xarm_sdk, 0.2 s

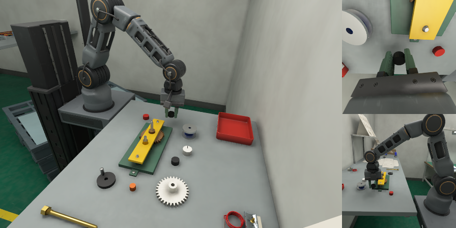R 471 -82 59, -1 -1 -100, -97 -23 1, 27. Base. Camera 621 -750 482, -19 83 -53, 97 25 5
arm.set_servo_cartesian([470.7, -81.7, 59.1, 179.2, -0.1, -76.5])
arm.set_gripper_position(244)
base.move(0.0, 0.0, 0.0)

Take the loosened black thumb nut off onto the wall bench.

arm.set_servo_cartesian([484.0, -61.5, 32.9, 179.6, 0.1, -79.0])
arm.set_gripper_position(0)
